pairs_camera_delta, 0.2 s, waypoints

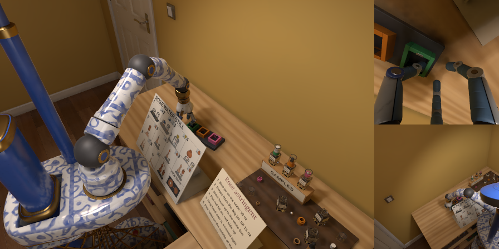R -1 -18 1413, 10 69 72, -73 -44 52, 45, tips 0 -32 147, 25 15 146, -26 15 146. Base. Camera 978, -4 -74 -68

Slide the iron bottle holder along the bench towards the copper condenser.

position x=-29 y=-22 z=+24 rotation rx=+0.7 ry=-0.7 rz=+0.4 grip=-16 thumb thumb_x=+0 thumb_y=+31 thumb_z=-14 index index_x=+0 index_y=+0 index_z=+0 middle middle_x=+0 middle_y=+0 middle_z=+0
